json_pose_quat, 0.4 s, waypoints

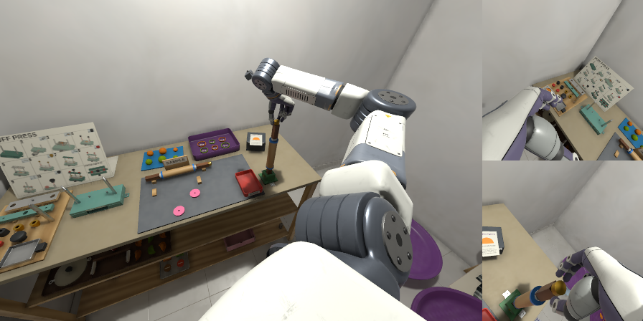R 422 -648 359, 0 1 -100, -18 -98 -1, 32, tips 14 23 124, 24 70 125, 6 70 125, -10 41 63, -22 40 56. L 540 297 467, 39 -71 -58, -79 -58 18, 96, tips 15 12 123, 21 -106 124, 4 -106 125, -13 -107 122, -28 -104 102. Base. Head -49 42. Camera 105 -63 723, 49 -56 -67, -75 -66 0
{"right": {"position": [0.422, -0.648, 0.359], "rotation": [0.006, -0.996, 0.090, -0.001], "gripper": 0.032, "thumb": [0.014, 0.023, 0.124], "index": [0.024, 0.070, 0.125], "middle": [0.006, 0.070, 0.125], "ring": [-0.010, 0.041, 0.063], "little": [-0.022, 0.040, 0.056]}, "left": {"position": [0.540, 0.297, 0.467], "rotation": [0.276, 0.811, -0.363, 0.366], "gripper": 0.096, "thumb": [0.015, 0.012, 0.123], "index": [0.021, -0.106, 0.124], "middle": [0.004, -0.106, 0.125], "ring": [-0.013, -0.107, 0.122], "little": [-0.028, -0.104, 0.102]}, "base": [0.000, 0.000, 0.000], "head": [-0.851, 0.740]}

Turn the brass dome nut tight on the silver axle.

{"right": {"position": [0.421, -0.649, 0.359], "rotation": [0.003, -0.954, -0.299, -0.001], "thumb": [0.015, 0.023, 0.124], "index": [0.024, 0.071, 0.125], "ring": [-0.010, 0.041, 0.066], "little": [-0.022, 0.040, 0.058]}, "left": {"position": [0.540, 0.297, 0.466]}}
